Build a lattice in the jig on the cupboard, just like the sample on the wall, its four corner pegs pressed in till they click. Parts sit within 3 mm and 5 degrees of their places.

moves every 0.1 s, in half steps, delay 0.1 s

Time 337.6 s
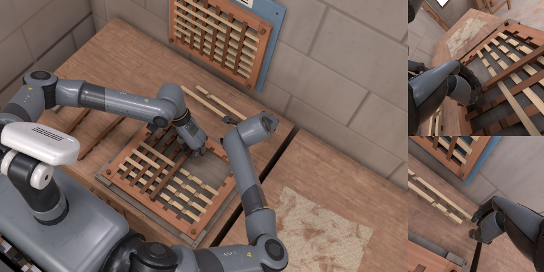C561 R571828431500600501558499581017t517530623i525564624m506563624r487541567e558778320 L515838420492600505417490555008t516465623i525441625m506440624r486457556e412780433

L498508499
L498508499499500502500
L500508497
L503506497499500502500
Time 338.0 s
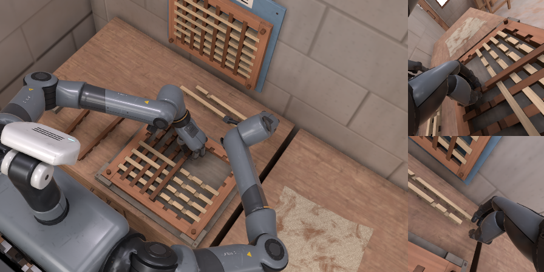C561 R571828432500600501558499581017t517530623i525564624m506563624r487541567e558778320 L515840420491600505417490555008t516465623i525441625m506440624r486457556e412781433

L505502497
L508502497t508465482i498521490m500517492
L508502497500498500500
L508502497
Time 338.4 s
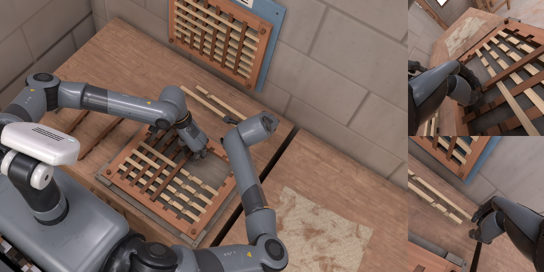C561 R571828431500600501558499581017t517530623i525564624m506563624r487541567e558778320 L516841419491599504417490555008t516465623i525441625m506440624r486457556e414781433

L507500495
L504500495498500499500
L501502493497500495500
L497502497492500488500
